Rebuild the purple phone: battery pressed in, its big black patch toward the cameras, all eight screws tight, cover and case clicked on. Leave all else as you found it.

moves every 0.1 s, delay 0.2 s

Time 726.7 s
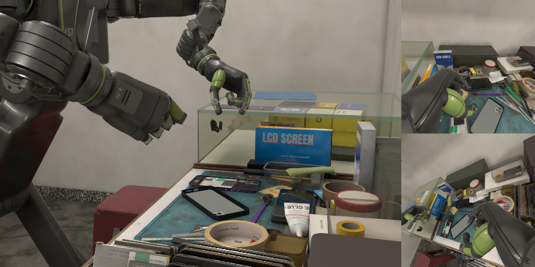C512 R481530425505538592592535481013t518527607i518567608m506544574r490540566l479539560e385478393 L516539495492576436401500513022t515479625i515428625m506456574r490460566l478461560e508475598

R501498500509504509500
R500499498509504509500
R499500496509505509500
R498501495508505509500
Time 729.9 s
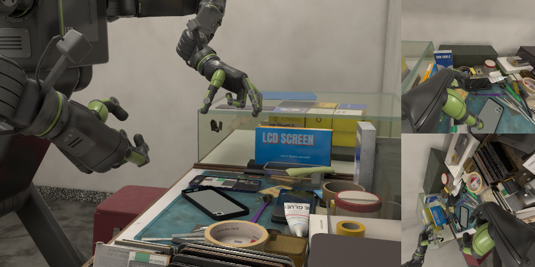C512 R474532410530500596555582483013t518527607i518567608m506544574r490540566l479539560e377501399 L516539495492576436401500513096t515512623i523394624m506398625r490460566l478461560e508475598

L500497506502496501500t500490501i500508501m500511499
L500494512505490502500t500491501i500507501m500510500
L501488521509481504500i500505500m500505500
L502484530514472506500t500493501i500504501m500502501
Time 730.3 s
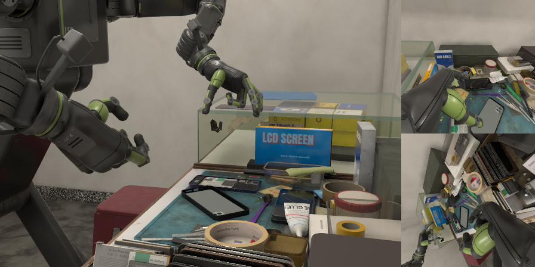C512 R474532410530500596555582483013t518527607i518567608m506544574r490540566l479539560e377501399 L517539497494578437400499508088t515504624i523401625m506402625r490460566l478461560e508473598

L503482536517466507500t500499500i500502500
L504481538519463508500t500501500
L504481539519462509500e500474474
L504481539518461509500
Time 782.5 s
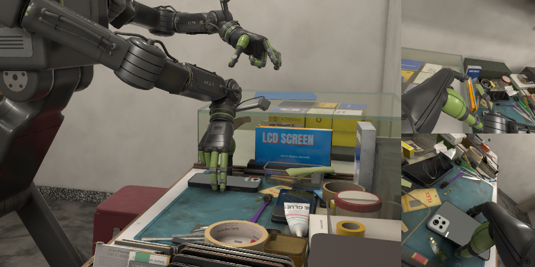C512 R513584505503600498472498404091t515494625i523601626m506600625r490542558l478541552e468513479 L535517547490564424401500513096t515512623i523397625m506395625r490460566l479461560e467487646

R499488500i500500499r500500502l501498504
R499489500r500500502
R498492500l501499503
R498495499r500500502
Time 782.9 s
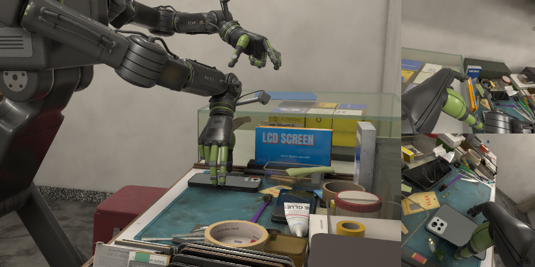C512 R513579505503600498472499404092t515493624i523599626m506601625r490541563l479539557e469511477 L535517547490564424401500513096t515512623i523397625m506395625r490460566l479461560e467487646

Rr500500502l500500501
hold
hold
Rt500512500i500487500m500488500
hold
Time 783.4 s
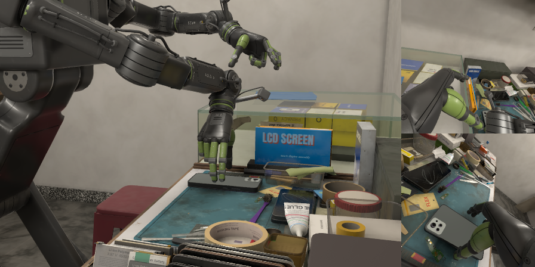C512 R512578505503600498472498404093t515493624i523600625m506601625r490541566l479539559e470511476 L535517547490564424401500513096t515512623i523397625m506395625r490460566l479461560e467487646

Rt500510500i501488500m500489500
Rt500509500i501488500m500488500
Rt500511500i500488500m500488500
Rt500510500i500488500m500488500
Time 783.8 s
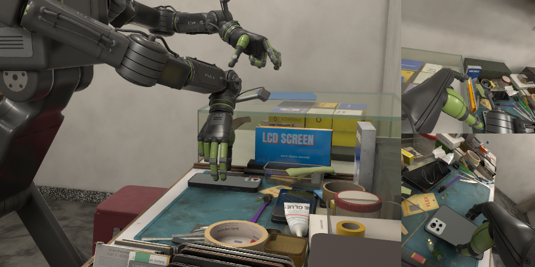C512 R512578505503600498472498404066t515505625i524586625m506588626r490541566l479539559e470511476 L535517547490564424401500513096t515512623i523397625m506395625r490460566l479461560e467487646

Rt500509500i500495500m500489500
Rt500509500i500495500m500495500
Rt500499500i500499500m500499500
Rt500505499i499494500m500496499r500500499
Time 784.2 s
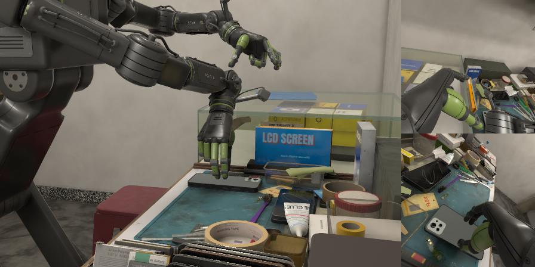C512 R512578505503600498472498404038t515519625i524573625m506571626r490541566l479539559e470511476 L535517547490564424401500513096t515512623i523397625m506395625r490460566l479461560e467487646

Ri500498500m500497500r500499501
Rt500509498i500497499m500496499r500499500
Rt500502500i500501500m501500500r500500501
Rt500505499i500497499m500497499r500500499
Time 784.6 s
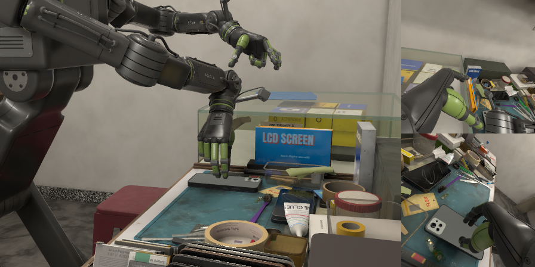C512 R512578505503600498472498404031t515523624i523569625m506569625r491540566l479539559e470511476 L535517547490564424401500513096t515512623i523397625m506395625r490460566l479461560e467487646

Rt500497501i500501501m500501501r499500500
Rt500499501
Rt500498501
Rm500501500
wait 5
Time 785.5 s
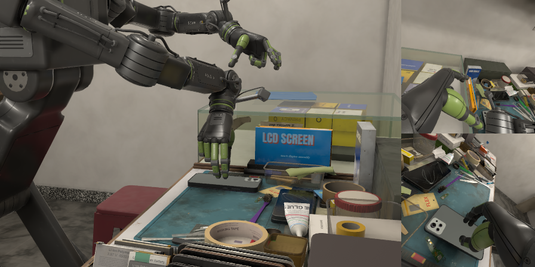C512 R512578505503600498472498404030t515524625i524569626m506569626r490540566l479539559e470511476 L535517547490564424401500513096t515512623i523397625m506395625r490460566l479461560e467487646

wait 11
R499498500
R499497500
R499498499
R499501499
R499504499
R499506500
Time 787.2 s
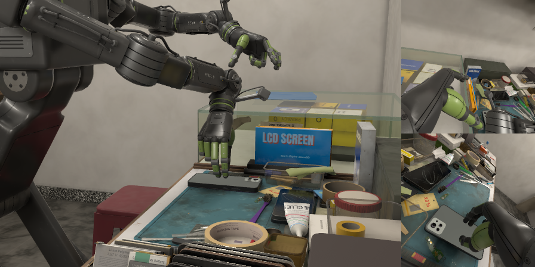C512 R513578505503600498472498404030t515524625i524569626m506569626r490540566l479539559e470511477 L535517547490564424401500513096t515512623i523397625m506395625r490460566l479461560e467487646

R498505500
R498503499
hold
hold
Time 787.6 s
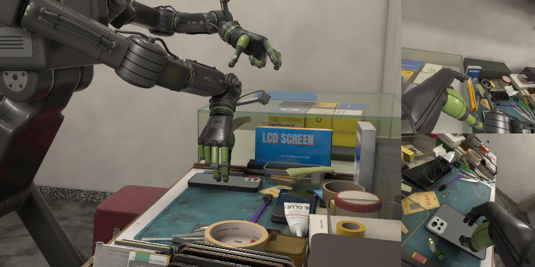C512 R512580505503600498472498404030t515524625i524569626m506569626r490540566l479539559e469512478 L535517547490564424401500513096t515512623i523397625m506395625r490460566l479461560e467487646

hold
R499501500
R499502500
hold
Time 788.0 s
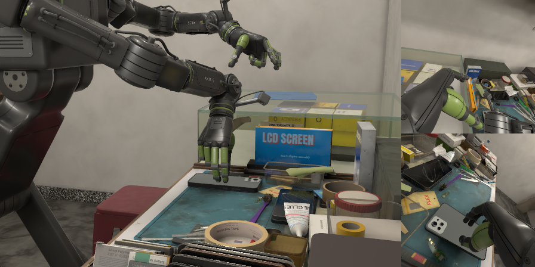C512 R513580505503600498472498404030t515524625i524569626m506569625r490540566l479539559e469512478 L535517547490564424401500513096t515512623i523397625m506395625r490460566l479461560e467487646

hold
hold
hold
R498504499
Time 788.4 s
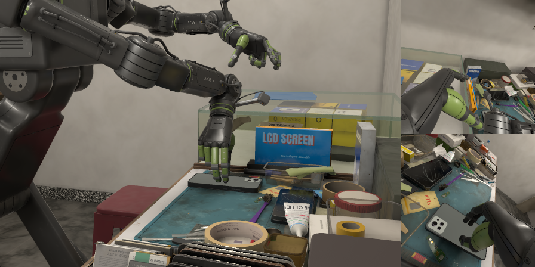C512 R513581505503600498472498404030t515525624i524569626m506569625r490540566l479539559e469512478 L535517547490564424401500513096t515512623i523397625m506395625r490460566l479461560e467487646

R498506499
R498507499
R499509499
R499510499t500499500
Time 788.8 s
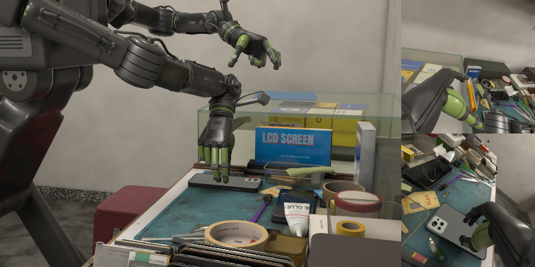C512 R513581505503600498472499404030t515525624i524569626m506569625r490540566l479539559e469512478 L535517547490564424401500513096t515512623i523397625m506395625r490460566l479461560e467487646

R498511499i500500499
hold
hold
Rt500503500i500498500m500499500
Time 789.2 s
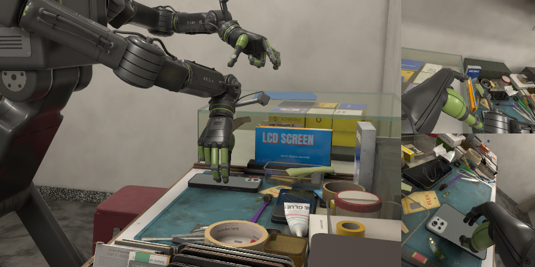C512 R513581505504600498472499404030t515525624i524569625m506570625r490540566l479539559e469512478 L535517547490564424401500513096t515512623i523397625m506395625r490460566l479461560e467487646

Rt501510498i500494499m500495499r500501498l500501498
Rt501518496i499491498m500492498r500500497l501500497
Rt502519495i499492498m500490498l501501497 L500499498
R498511496t501516496i499496499m500494499r500500497l501501498
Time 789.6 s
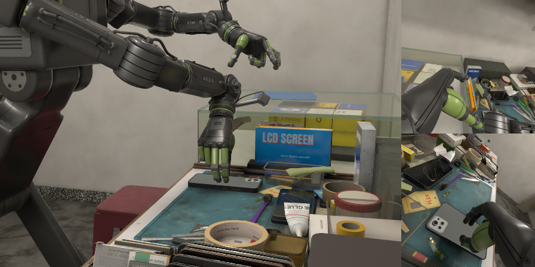C512 R513581506504600498472499404024t515527623i523563624m506568623r490540564l479539557e469512479 L535517547490564424401500513096t515512623i523397625m506395625r490460566l479461560e467487646

Rt500508498i500501500r500500497l501501498
R498510497t500498502i501504502m500503502l500500498
R498509498t499493503i501506503m500505503r500501497l500500498
Rt499491503i501507503m500506503l500500498
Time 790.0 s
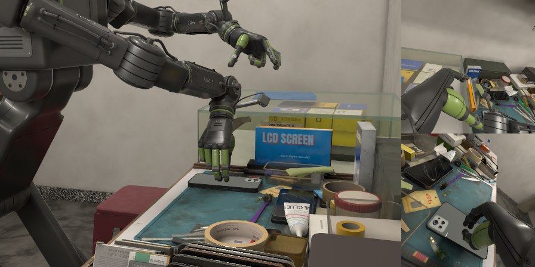C512 R513582506504600498472499404006t516539620i522559622m506560622r490540561l479540555e469513479 L535517547490564424401500513096t515512623i523397625m506395625r490460566l479461560e468487646

Rt499489503i501508503m500507503l500501499
Rr500501500
R498510497t499488503i501509502r500500501l501500502
R498511498m500507503r500500502
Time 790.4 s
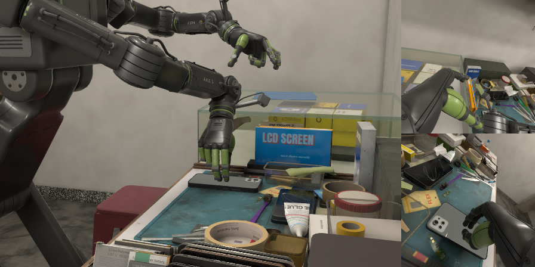C512 R513582506503600497472498404006t516539621i522559623m506561622r490541559l478541553e469513479 L535517547490564424401500513096t515512623i523397625m506395625r490460566l479461560e468487646

R498512498r500500503l501499503
Rt499487504i501509503
Rm501507503r500500502
Rl500500501
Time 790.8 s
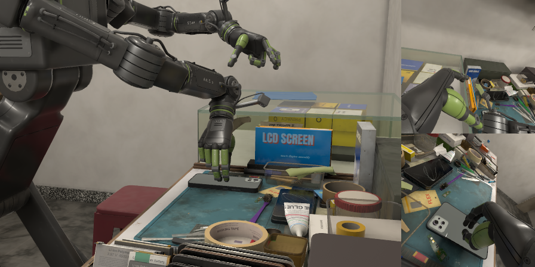C512 R513582506504600497472498404006t516539620i522559622m506561622r490541561l479540556e469513479 L535517547490564424401500513096t515512623i523397625m506395625r490460566l479461560e468487646

Rr500499501l500500501
Rr500499501l500500501
R498509497t499485504i501511503m500509503
R498505498t499478504i501517503m500515504r500500502l500500501
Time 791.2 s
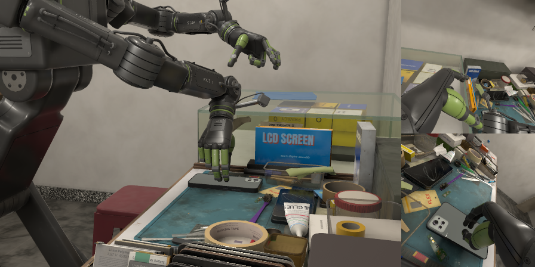C512 R513582506504600497472498404007t516539620i522559622m506561622r490541563l479540557e469513479 L535517547490564424401500513096t515512623i523397625m506395625r490460566l479461560e468487646

R498496498t499472504i501523503m500521503r500500502l500500502e502497497
R498486499500500500500t498474503i501521502m500519503r500500502e505492495
R498476498500498498500t499482500m500513500
R496470495500495497500t500494500m500504500
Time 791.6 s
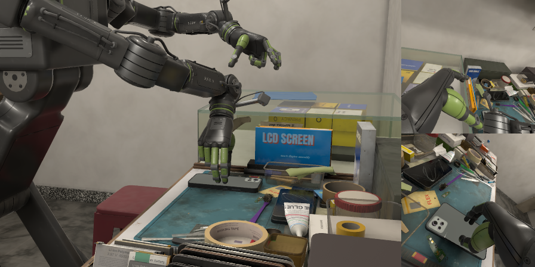C512 R513579505503600497472498404051t515515625i523581626m506581625r490540565l478540559e470511477 L535517547490564424401500513096t515512623i523397625m506395625r490460566l479461560e468487646

R492472487501490494500e505489464
R490476479503484491500t500501500m500499500e502488451
R488480473504480489500
R486481469505477487500
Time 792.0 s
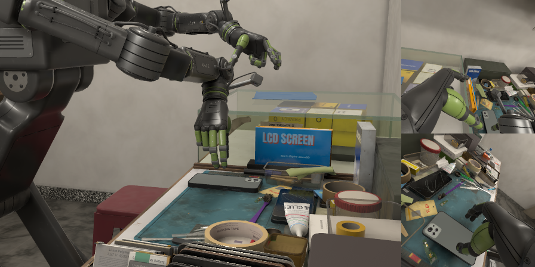C512 R511568500512599500486502401061t515509624i524585625m506585625r490540566l478540559e471507461 L535517547490564424401500513096t515512623i523397625m506395625r490460566l479461560e467487646

R484481466505474486500
R483480464505472485500
R482480463506471484500l500499500e465474429
R482480462506470484500
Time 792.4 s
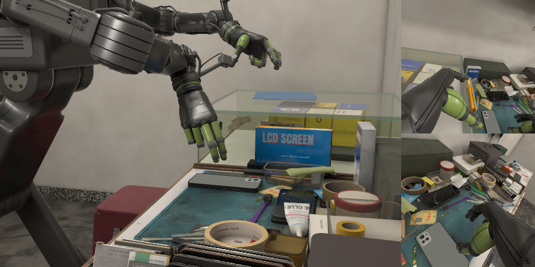C512 R506561488528595513519508402060t515509624i524585625m506585625r490540566l478540559e467502440 L535517547490564424401500513096t515512623i523397625m506395625r490460566l479461560e467487646

R482479461506470484500
R483480462506472485500
R485482466505474486500e422478452
R489487475504481489500 L499499500
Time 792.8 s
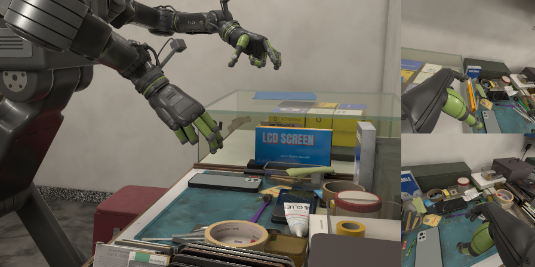C512 R499551471540583539565505424060t515509624i524585625m506585625r490540566l478539559e437489403 L535517547490564424401500513096t515512623i523397625m506395625r490460566l479461560e467487646

R493491485503488493500
R497496493502494497500
hold
R500499499500500500500
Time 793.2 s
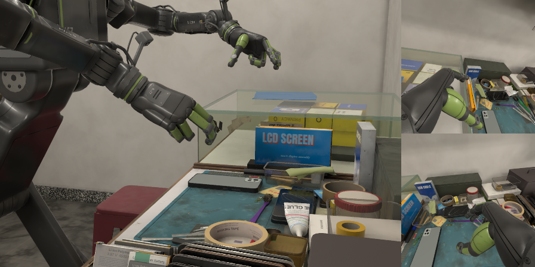C512 R496547464540577551579500439060t515509624i524585625m506585625r490540566l478539559e419485395 L535517547490564424401500513096t515512623i523397625m506395625r490460566l479461560e467487646

hold
hold
hold
hold
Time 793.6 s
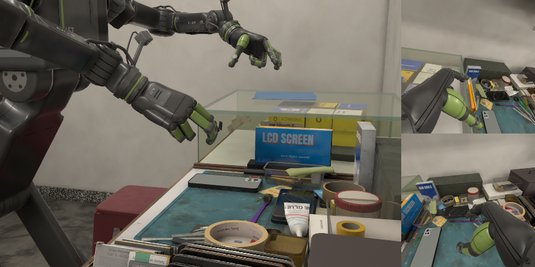C512 R496547464539577551579500439060t515509624i524585625m506585625r490540566l478539559e417485395 L535517547490564424401500513096t515512623i523397625m506395625r490460566l479461560e467487646

R499500500
hold
hold
hold
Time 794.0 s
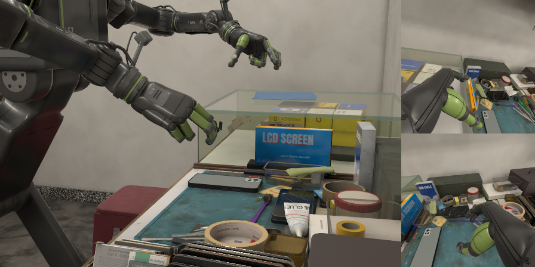C512 R496547464539577551579500439060t515509624i524585625m506585625r490540566l478539559e417485395 L535517547490564424401500513096t515512623i523397625m506395625r490460566l479461560e467487646

hold
hold
hold
hold
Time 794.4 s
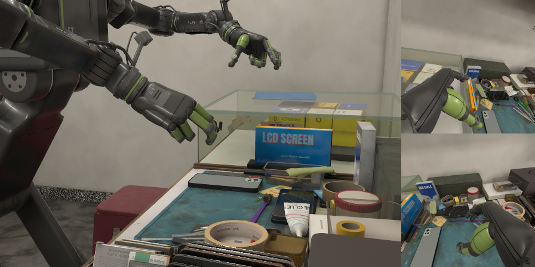C512 R496547464539577551579500439060t515509624i524585625m506585625r490540566l478539559e417485395 L535517547490564424401500513096t515512623i523397625m506395625r490460566l479461560e467487646

done
